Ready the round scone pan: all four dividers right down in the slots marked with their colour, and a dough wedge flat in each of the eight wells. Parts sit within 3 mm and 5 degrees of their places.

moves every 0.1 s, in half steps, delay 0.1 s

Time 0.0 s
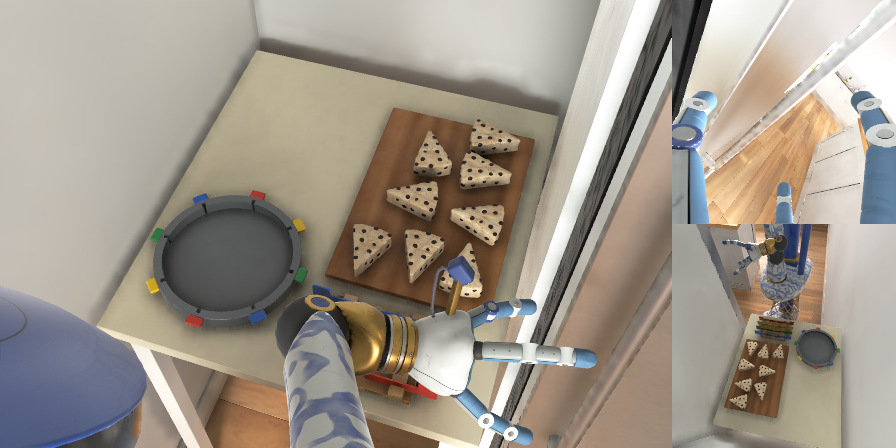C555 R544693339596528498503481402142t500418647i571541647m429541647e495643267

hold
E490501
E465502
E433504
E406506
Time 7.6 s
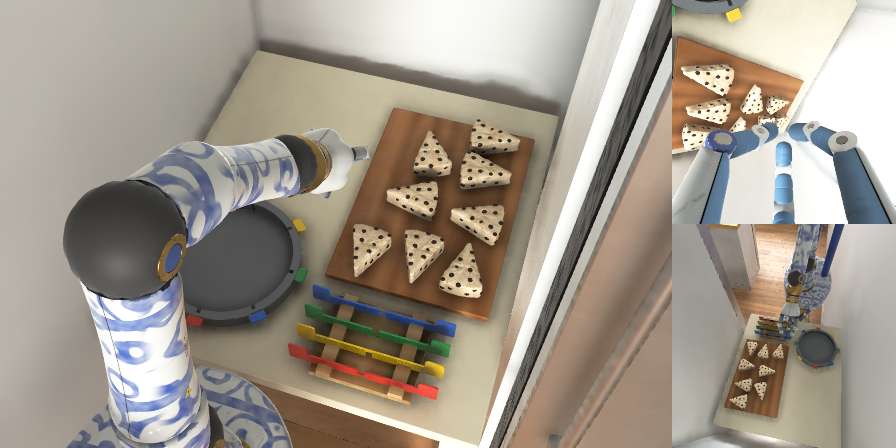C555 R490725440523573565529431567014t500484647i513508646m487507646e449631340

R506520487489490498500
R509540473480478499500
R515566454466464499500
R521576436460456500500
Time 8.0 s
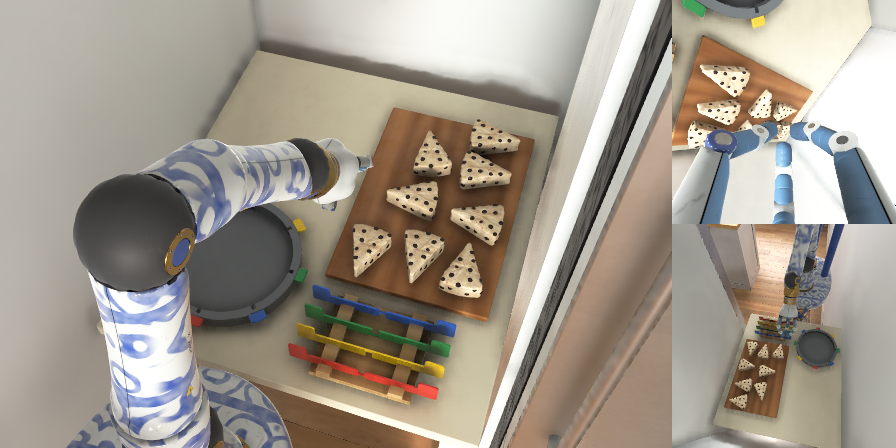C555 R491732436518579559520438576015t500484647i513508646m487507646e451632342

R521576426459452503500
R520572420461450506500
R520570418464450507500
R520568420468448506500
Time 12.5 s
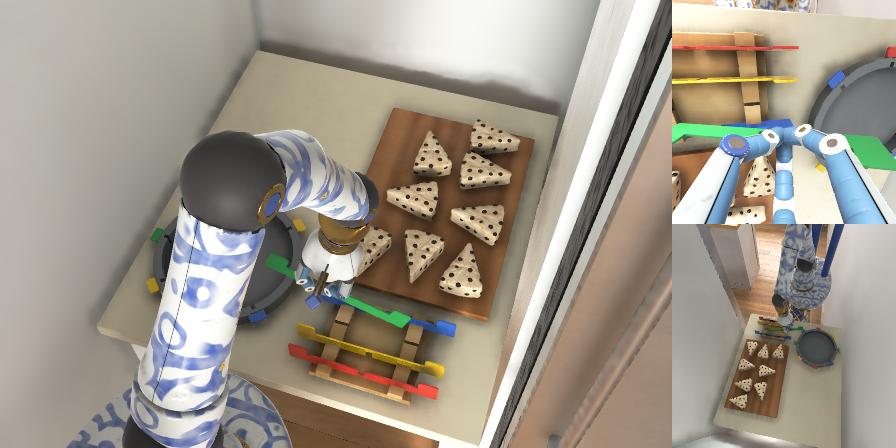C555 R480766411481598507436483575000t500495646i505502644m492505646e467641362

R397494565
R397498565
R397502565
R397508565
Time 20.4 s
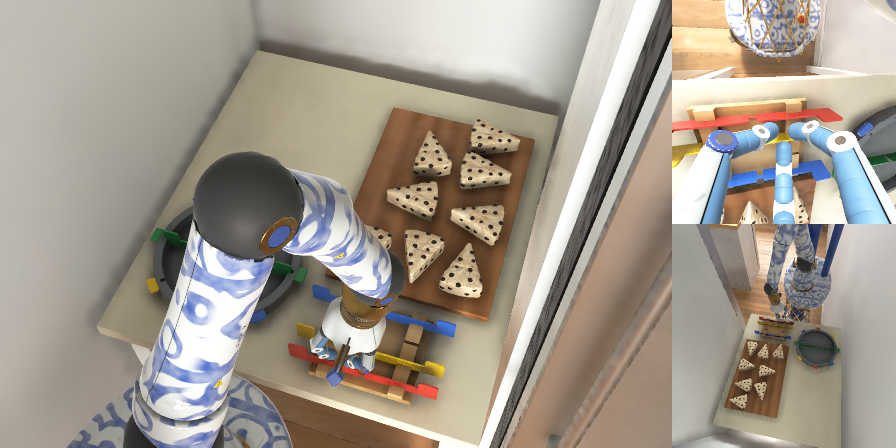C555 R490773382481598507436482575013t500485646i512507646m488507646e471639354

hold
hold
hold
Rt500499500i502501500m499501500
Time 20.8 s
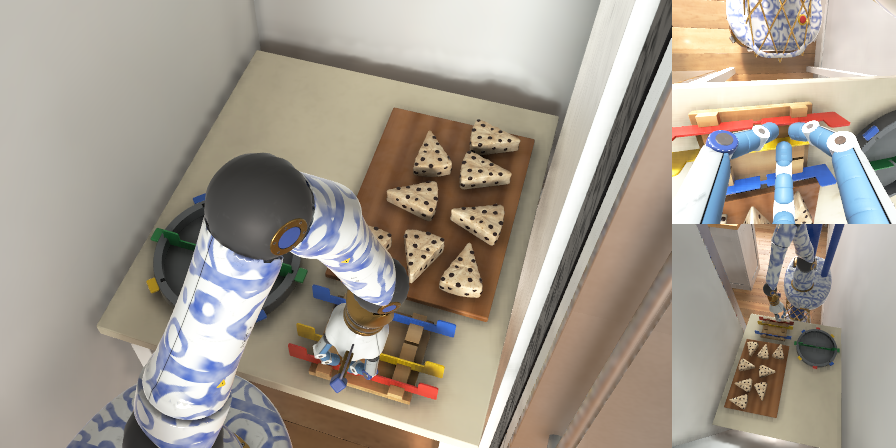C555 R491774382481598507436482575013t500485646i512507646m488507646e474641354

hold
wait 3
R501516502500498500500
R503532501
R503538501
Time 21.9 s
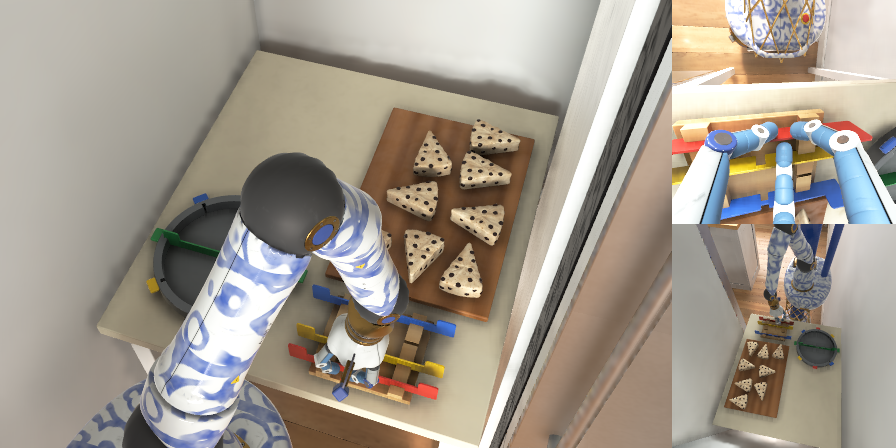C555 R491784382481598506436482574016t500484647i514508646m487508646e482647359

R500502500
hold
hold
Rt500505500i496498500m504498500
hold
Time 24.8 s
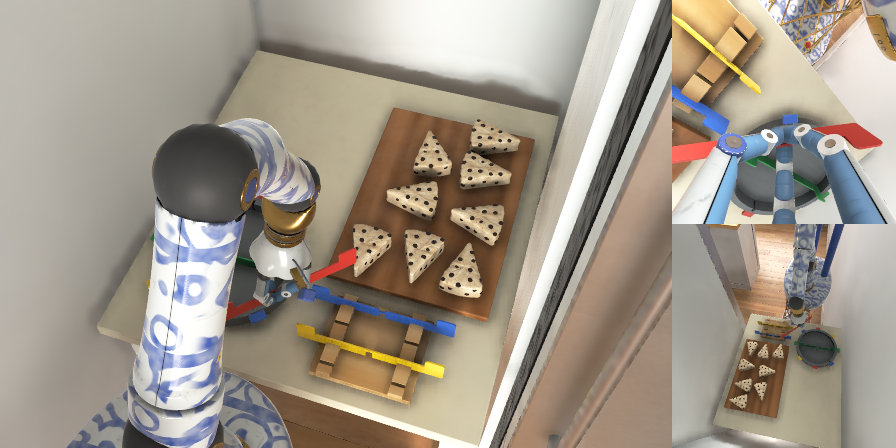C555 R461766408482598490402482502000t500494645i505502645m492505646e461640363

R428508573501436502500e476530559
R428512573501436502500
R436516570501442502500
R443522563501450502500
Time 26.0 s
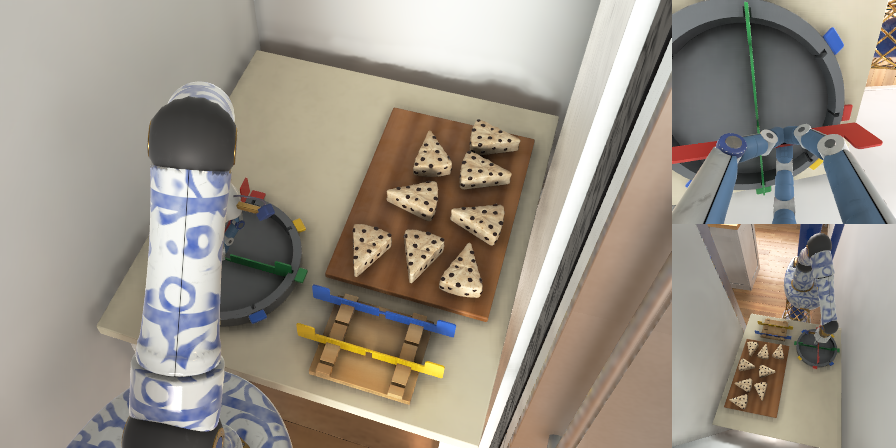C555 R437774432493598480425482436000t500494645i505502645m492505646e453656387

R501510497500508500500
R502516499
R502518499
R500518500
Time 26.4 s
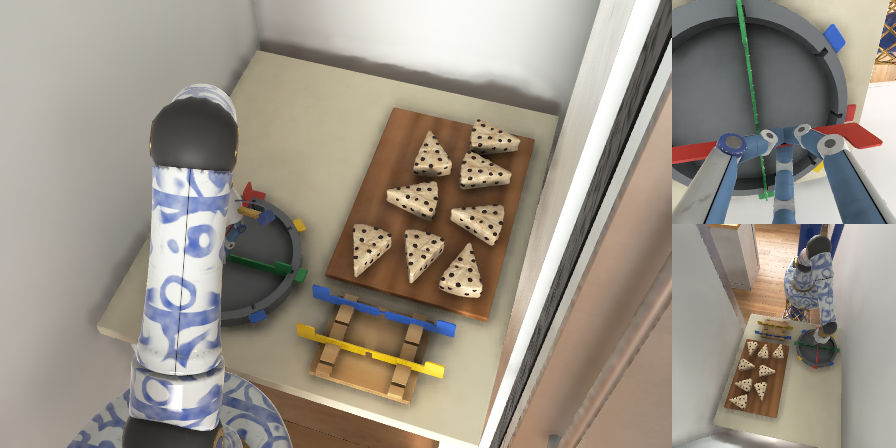C555 R437776432493598480423482439000t500494645i505502645m492505646e453656388

R500518500
R500516500
R500514500
R501512502
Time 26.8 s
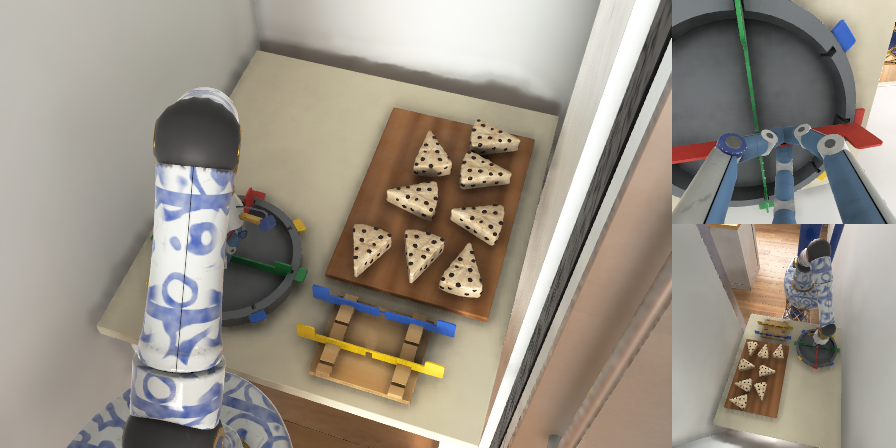C555 R437781432492598480423482439000t500494645i505502645m492505646e453659391

R502510503
R501510502502500499500
R500512500503500498500
R499514498504500499500
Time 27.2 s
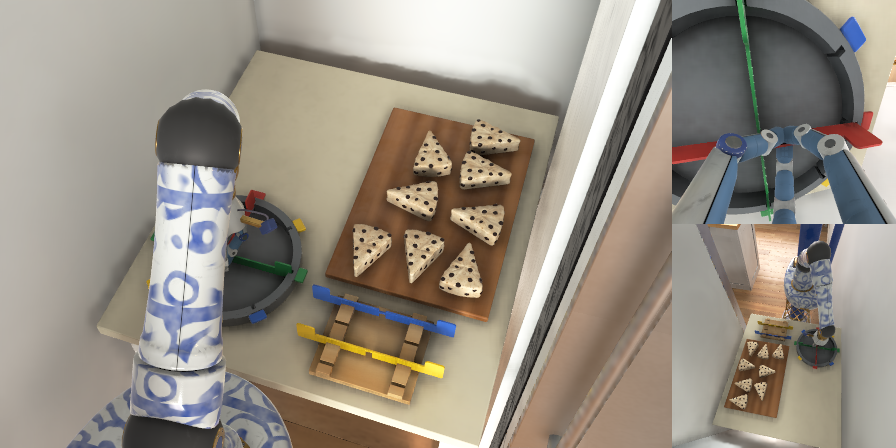C555 R438783432493598481423483439000t500494645i505502645m492505646e453660392

R499516498
R499516498502500499500
R500512500
R500506500
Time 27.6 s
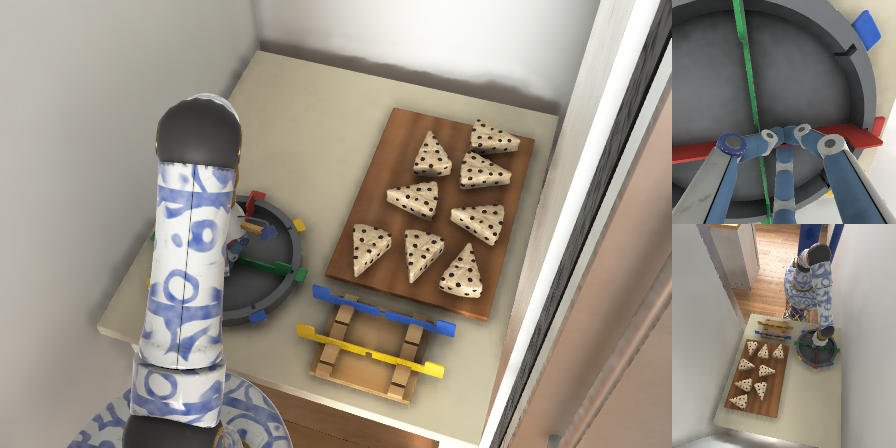C555 R437786432493598482423484438000t500494645i505502645m492505646e453661392

hold
hold
Rt500520486i474486477m528483477
Rt500507496i490495494m511494494
Rt500499500i501500500m499500500
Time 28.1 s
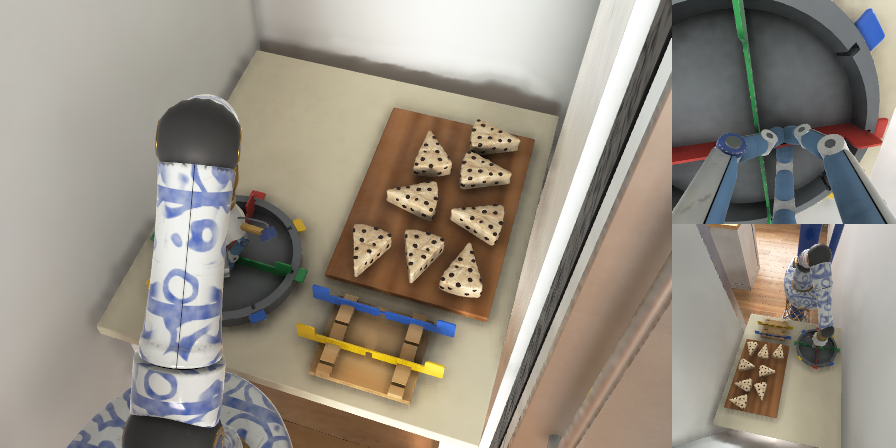C555 R437787432494598483423484438000t500493645i506502645m492505646e453662393

Rt500499500i501501500m499500500
Rt500499500i501501500m499501500
R500500500t500498499i501501499m499501499
Rt500497499i502501499m498501499
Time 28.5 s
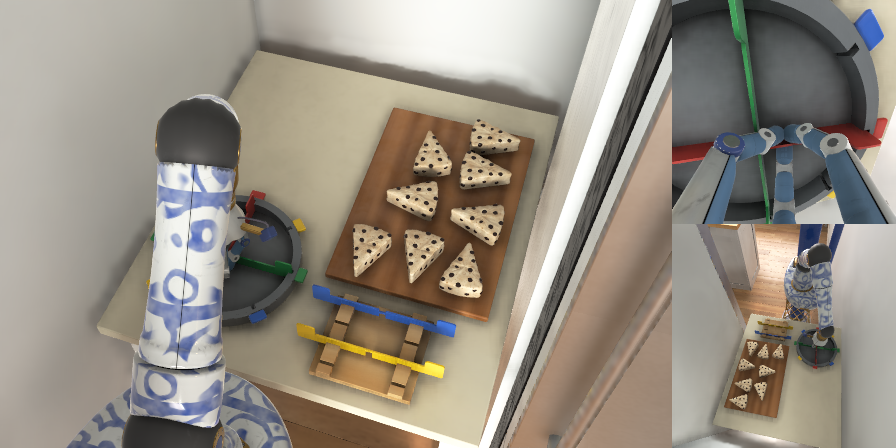C555 R437787432494598483423484438004t500492645i508504646m489507647e453662393

Rt500496500
hold
Rt500496501m501500500
Rm501500500
R500498500
R501494502t500496502
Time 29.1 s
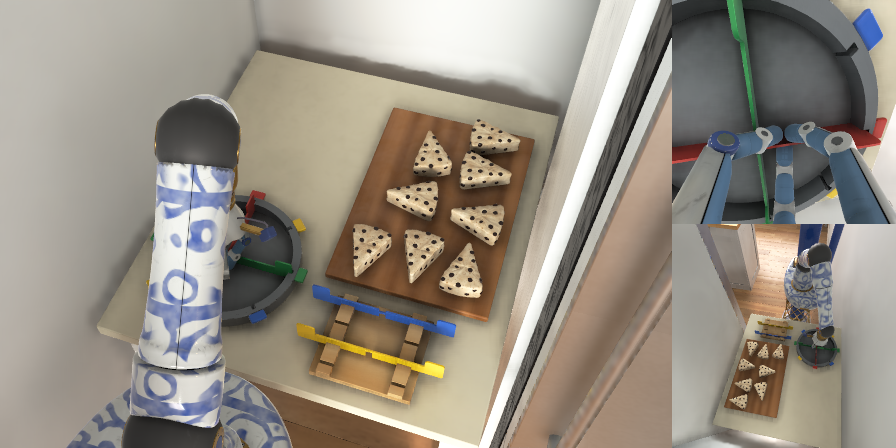C555 R437787432494598483423484438007t500490644i509504645m489507646e453662393

R501480502
R502466499503502501500
R509452492510506501500t500500501i502501501m499500501
R520444490521514503500i503502501
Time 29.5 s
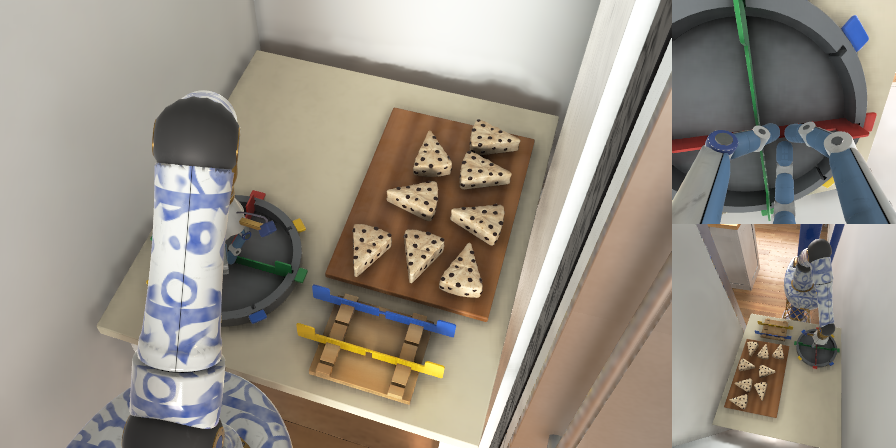C555 R438781432493599485422485439009t500486646i509504645m489507646e453659390

R540448481538528504500
R561456469551542505500t500499500i502502501
R579466460550556508500
R592474459543564510500
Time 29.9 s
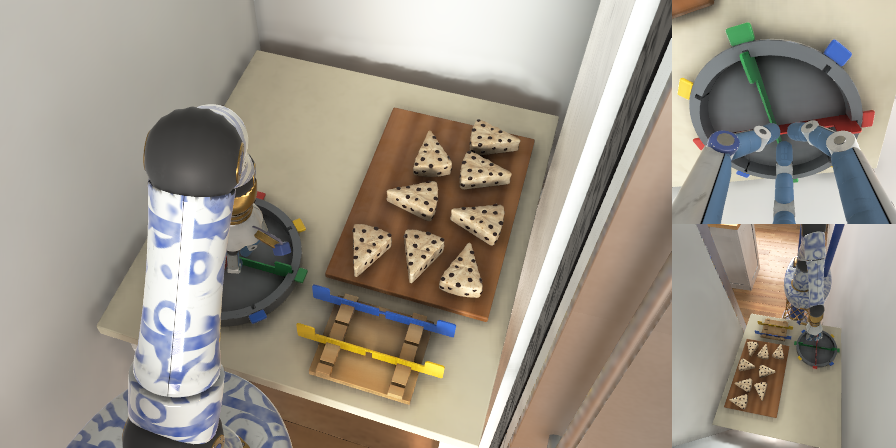C555 R448771428490598517410498457012t500486646i512506646m488508647e457644373

R606480457528570513500
R612484455512574518500
R613492457500576522500
R612500460488576525500
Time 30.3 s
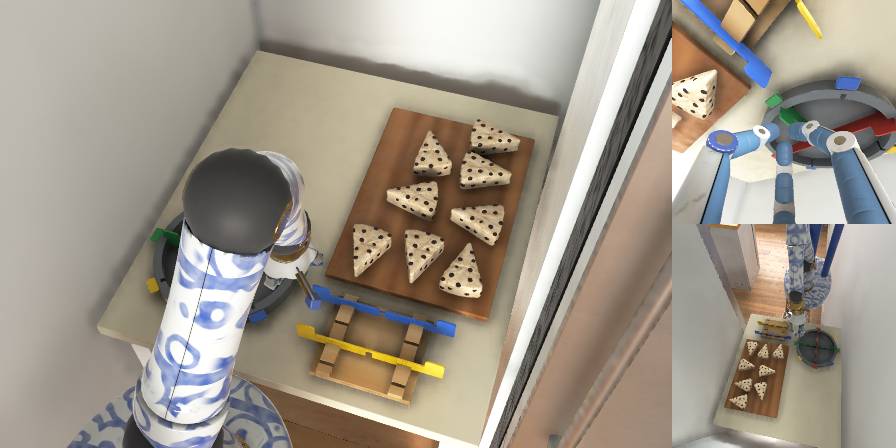C555 R471766419495592538401491509013t500485646i512507646m488508647e469639355

R603508464475570528500
R595514469468564531500e514518536
R579520475462554530500
R562526481461540528500
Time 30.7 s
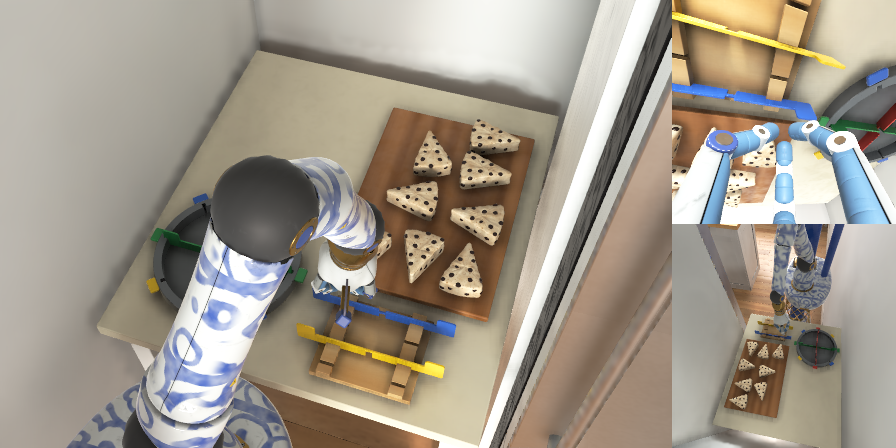C555 R493769412490597523422478559013t500485646i512507646m488507647e475641354

R540530488472524519500
R520528494482514509500
R506516498
hold
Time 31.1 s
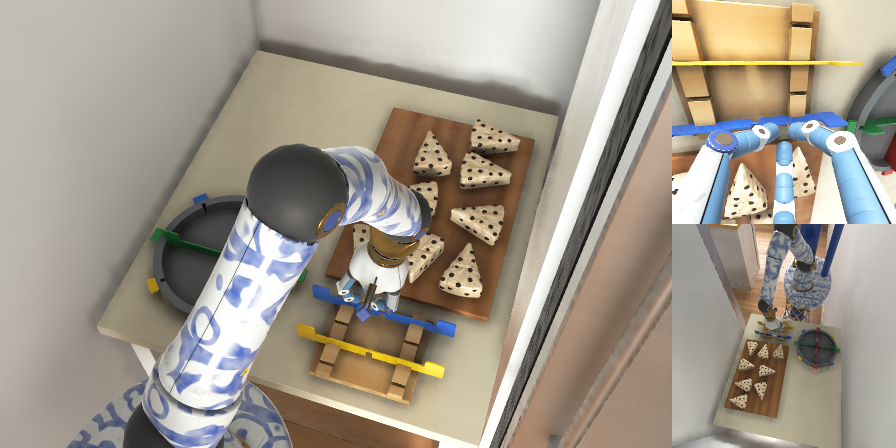C555 R500775409480598507436481575013t500485646i512507646m488507647e482649364

hold
hold
R498514501t500499500i501501500m498500499
R498530501
R498536501i501501500m499501500
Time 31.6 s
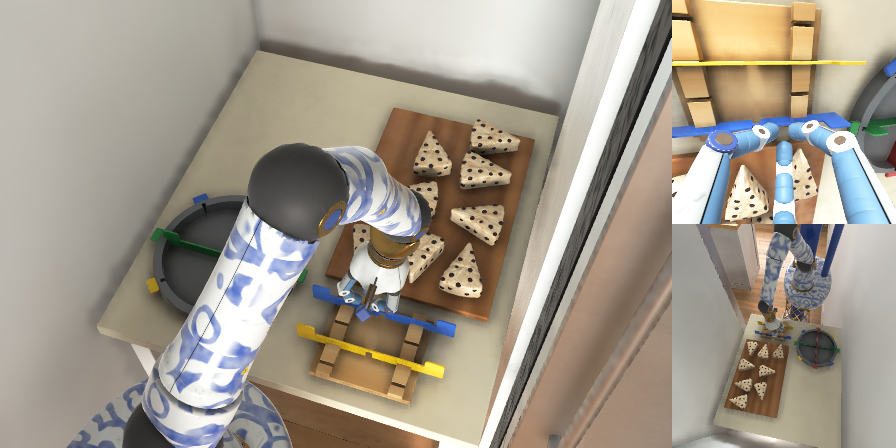C555 R500776409481598507436482575013t500485646i513507646m488507647e482650365

R500532500
R500526500
R500520500
R500510500
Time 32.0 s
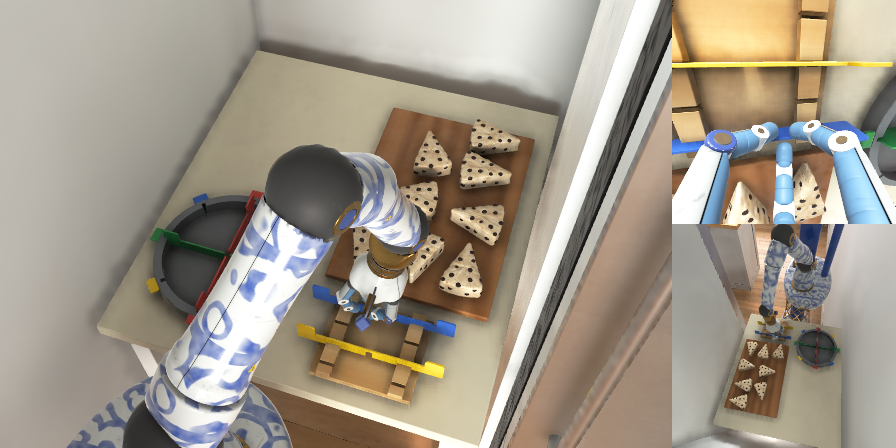C555 R500784409480598507436482574015t500484646i513508646m486508647e486654368

hold
hold
Rt500502500i498499500m502498500
Rt500504500i496498500m504497500
Rm504497500
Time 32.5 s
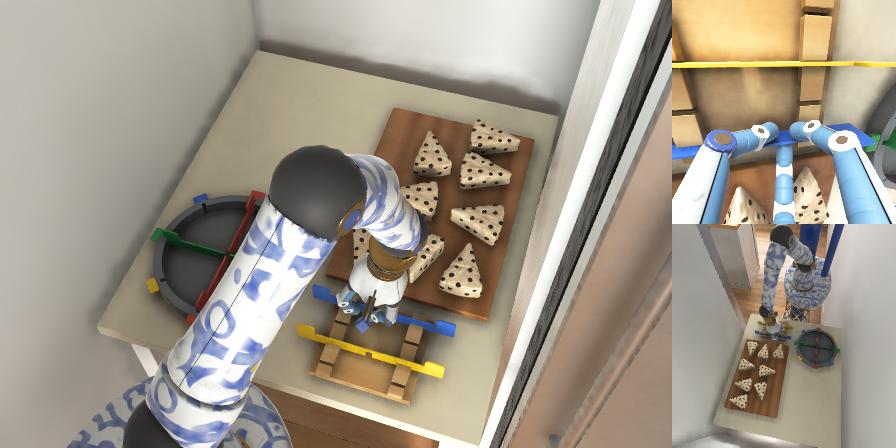C555 R500784409481598507436482574014t500485646i513507647m487508647e486655369

Rt500504501i496497500m505497500
Rt500504501i496497500m505497500
Rt500505500i495497500m501500500
Ri499500500m500500499
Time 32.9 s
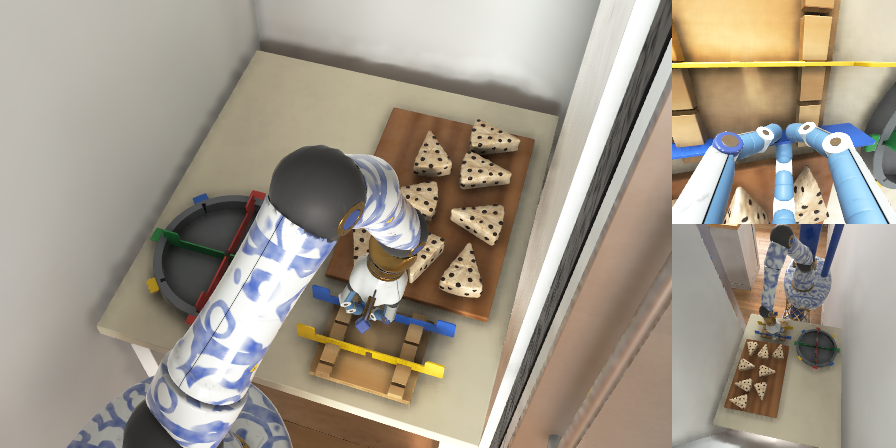C555 R500784409481598507436482574005t500490647i509504647m491506648e486654369

Rt500512493i486493490m516490489
Rt500522485i474485477m530482476
Rt500528478i466481466m537478464
R500498500i468482468
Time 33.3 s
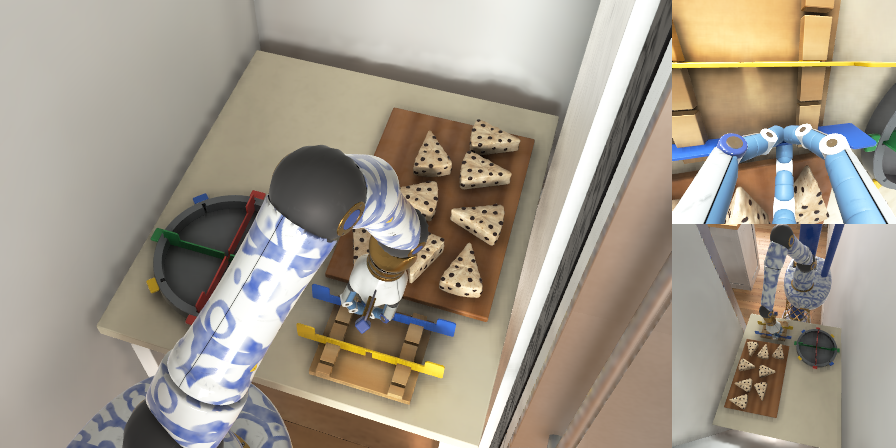C555 R500785409481598507436482575000t500494645i506502645m492505646e486655369

R500484500
R500468500t500526480m536479466
R500450500
R495438503i468483469
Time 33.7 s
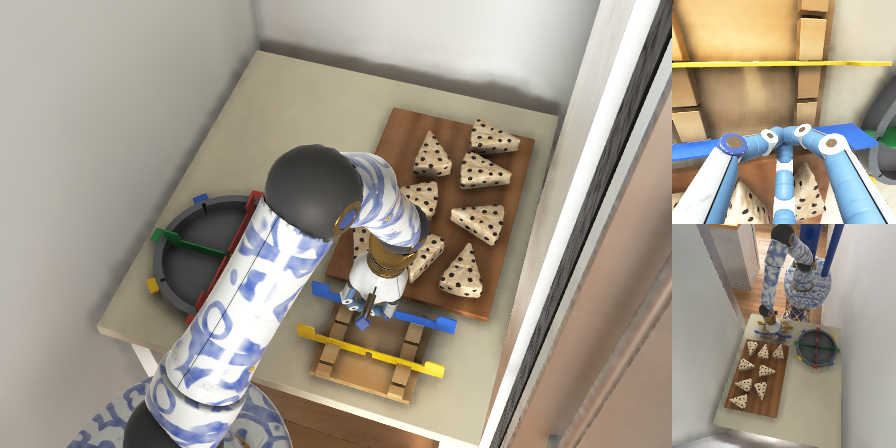C555 R500781409481598507436482575000t500494645i505502644m492505646e485653367

R470440517498510501500i468483469m535478466
R440448532498520501500
R414462547500528500500
R399476554500534500500
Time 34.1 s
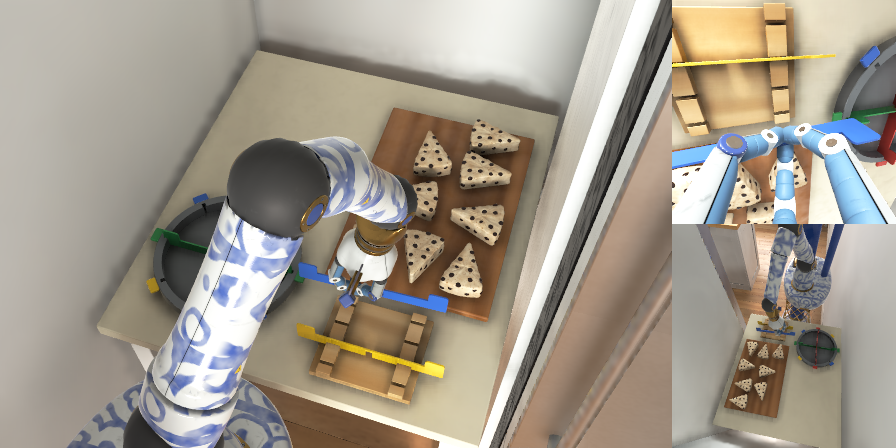C555 R491768414482598509444482581000t500494645i506502644m493506646e472644364

R394488557500538500500
R392494558500538500500
R392498558500538500500
R395502559501538502500
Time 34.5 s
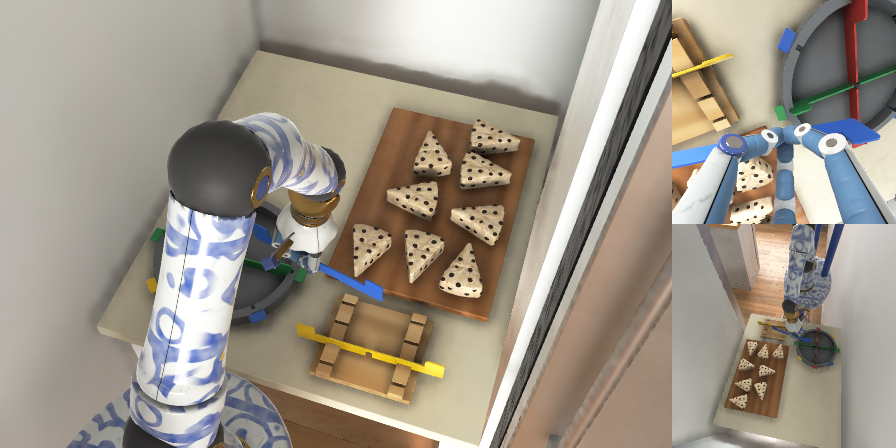C555 R470765425485598513465482592000t500494645i506502644m493506646e462642367

R395508559501538502500
R396512556500538500500
R404518551500534500500
R419524544501528502500
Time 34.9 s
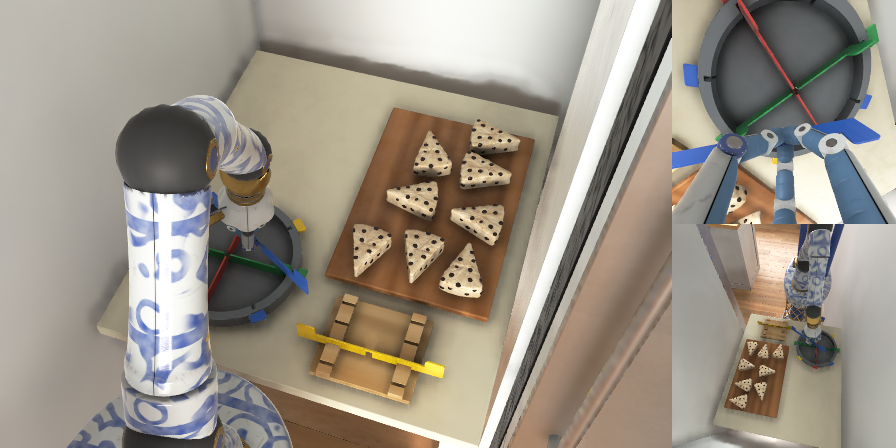C555 R447767437489598517492482598000t500494645i506502644m493506646e448644374

R448526530503520501500
R474524515502510499500
R491514504500504500500
R498504501
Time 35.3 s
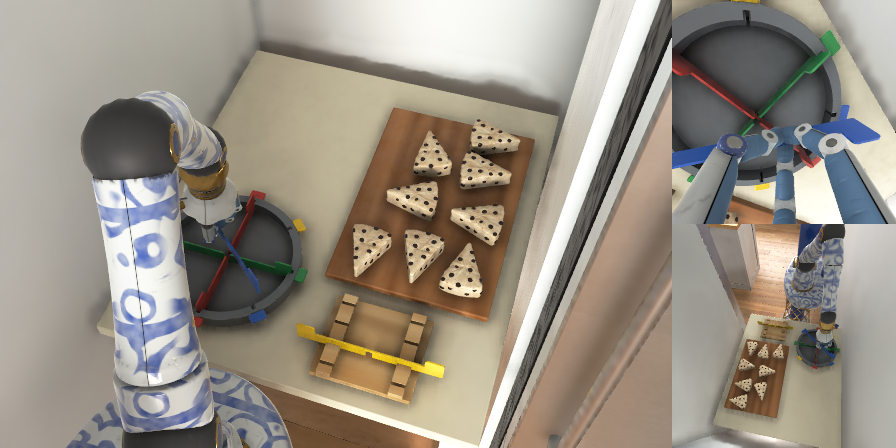C555 R434773444491598519507482598000t500494645i506502644m493506646e439648380

hold
hold
R502502499503506501500
R504504499504510502500
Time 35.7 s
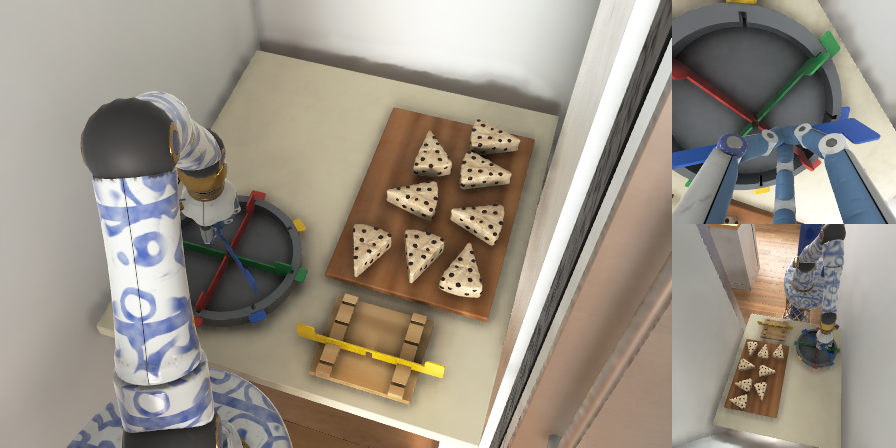C555 R434773444491598519508482598000t500494645i506502644m493506646e439649381

R504504499504512502500
R503506498503512501500
R502512499503508501500
R500518500
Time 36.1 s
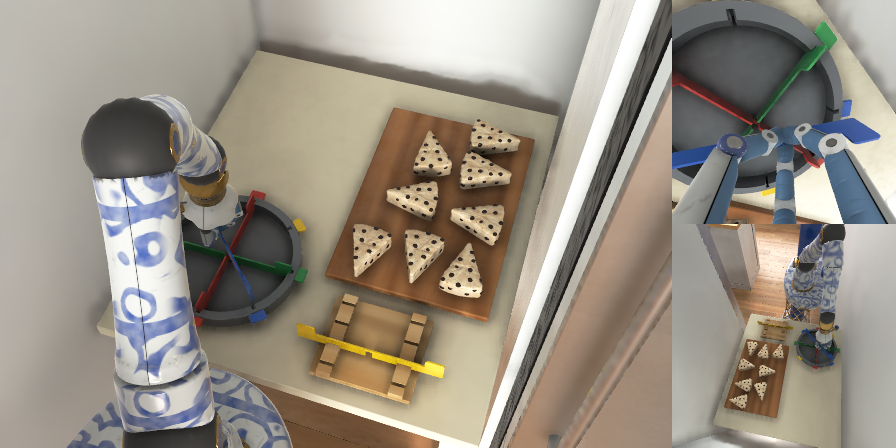C555 R435775444492597523517479596000t500494645i506502644m493506646e439649381

R500520500
R500518500
R500514500
R502514499
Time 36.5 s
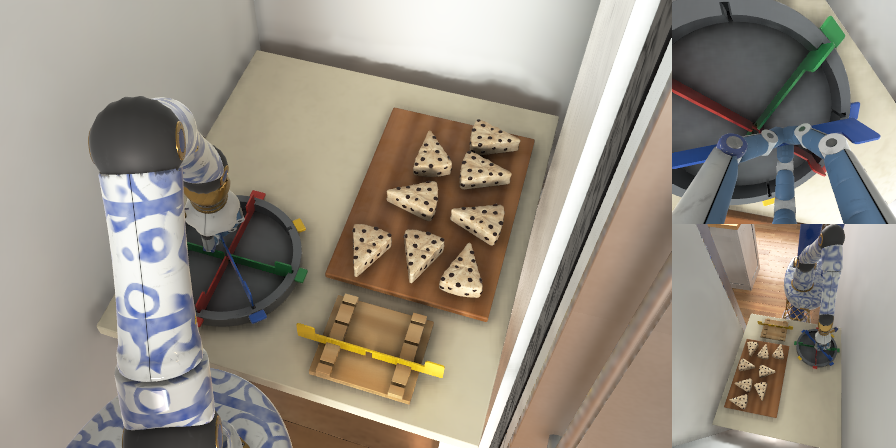C555 R435779444492597523517479596000t500494645i506502644m493506646e440651384

R501512497
R501508497
R502510499497500499500
R500512500
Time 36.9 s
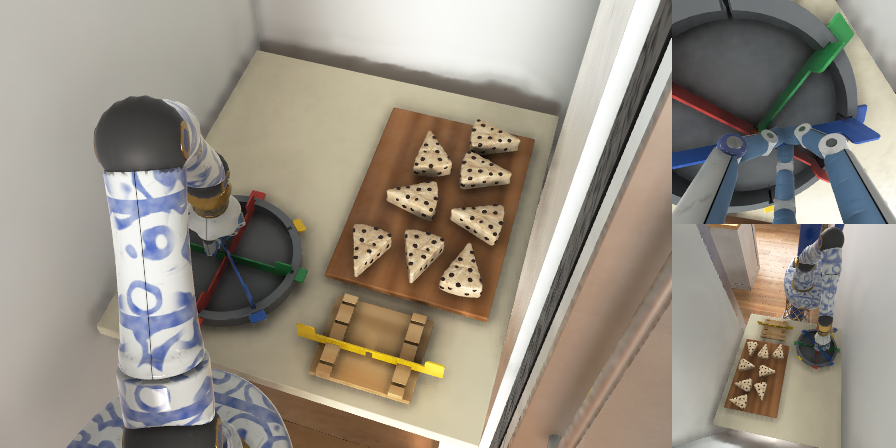C555 R435781444492597523517479596000t500494645i506502644m493506646e441652385

R498514501497500499500
R500514500496500498500
R500510500
R500508500
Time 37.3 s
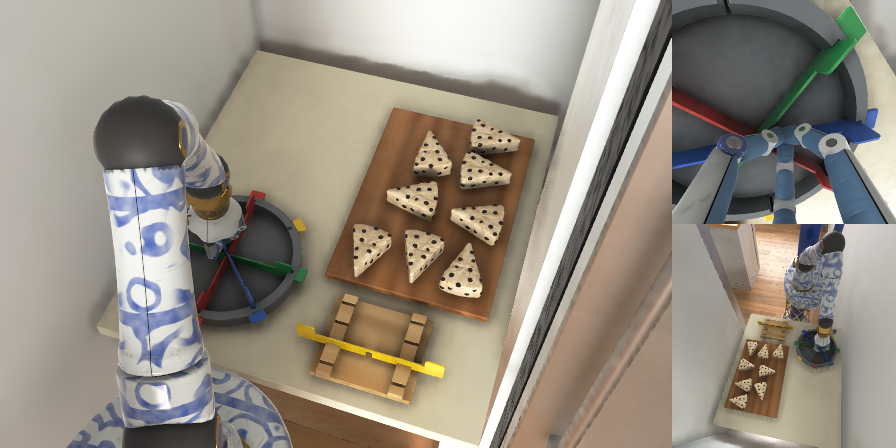C555 R435785444493598520517482597000t500494645i506502644m493506646e439654387

R500504500
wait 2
Rt500514491i482490487m520487486
R500498500t500499500i499500500m501500500
R499494498i501500500m499500500
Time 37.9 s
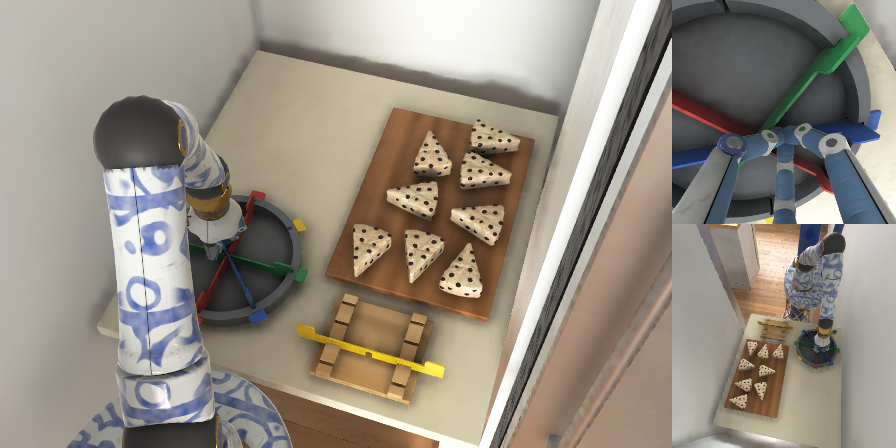C555 R435785444493598520517482597000t500494645i506502645m493506646e439655388

R499490498t500499500i501501500m499501500
R501480497t500498499i501501499m499501499e490488488
R502468499i502501500m499501499
R507452493500496500500t500498500i502501500m499501499
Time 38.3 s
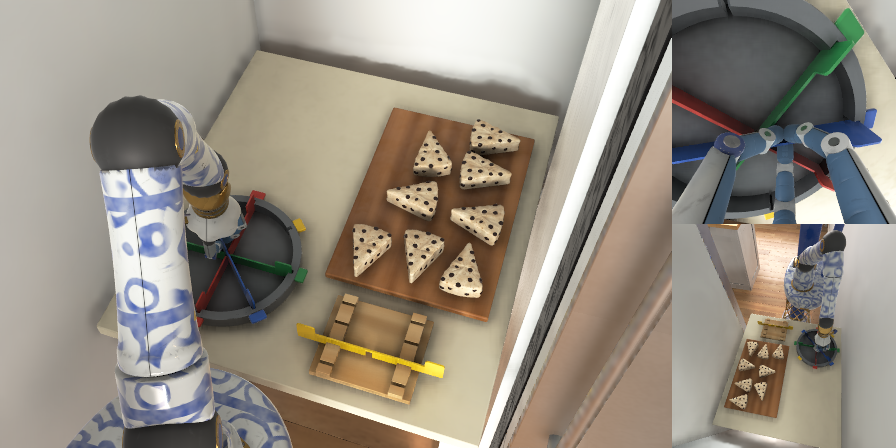C555 R435782444493598520517482597005t500491645i508503645m490508647e438652385

R520442482500492500500t500498500m499501499
R547444459500482500500t500497501i502502501m498500500
R568452436500470500500t500497501i502503501
R582464425498462501500t500497501i502503501
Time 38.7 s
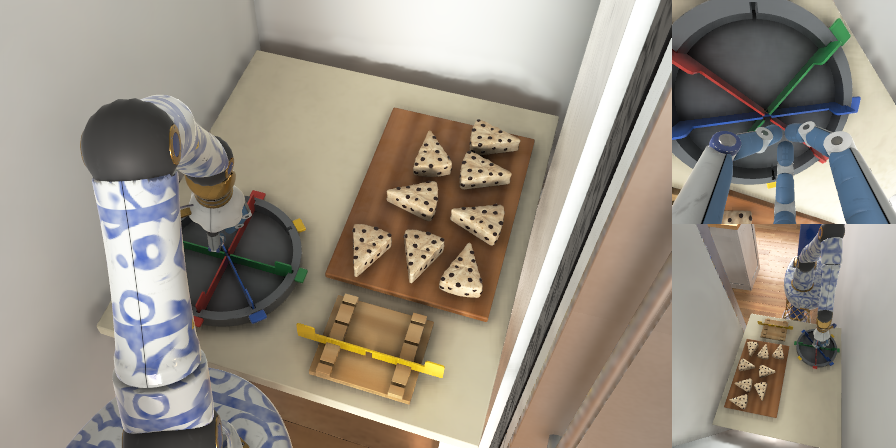C555 R442770438491598519507481598009t500488645i510505646m488508646e445644374

R586476420498460501500i502502501
R588486419498460501500
R589492418500460500500
R589498418498460501500
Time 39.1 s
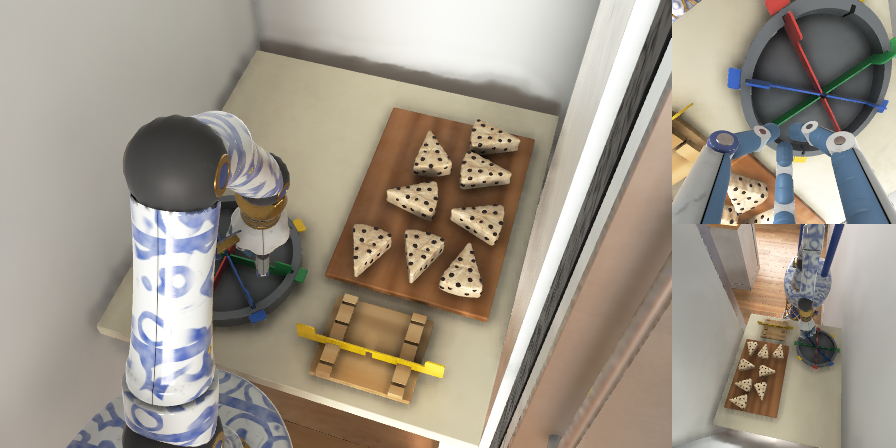C555 R461766420486598516478481596012t500486646i512507646m488508646e459639362

R589502418497462499500
R589508418499462498500
R586516420500460500500
R579526427498464501500
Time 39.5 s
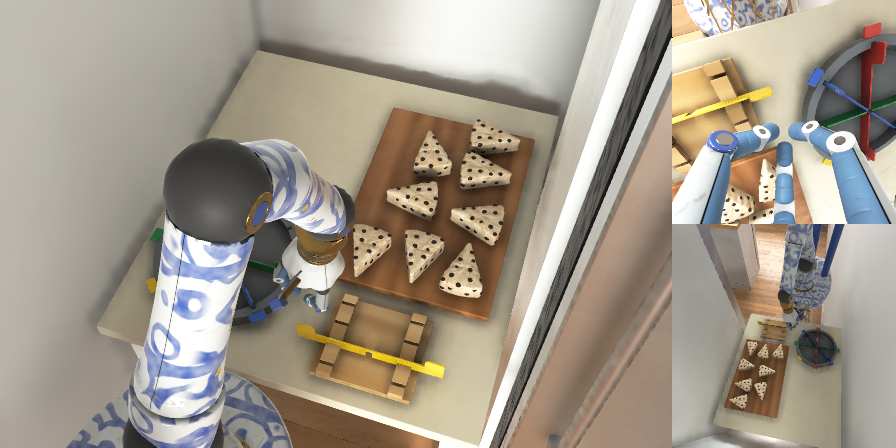C555 R480766403482598511452481585013t500486646i512507647m488508646e469639355

R568532439497472499500
R543534460499482498500
R521530481499490498500
R508518495
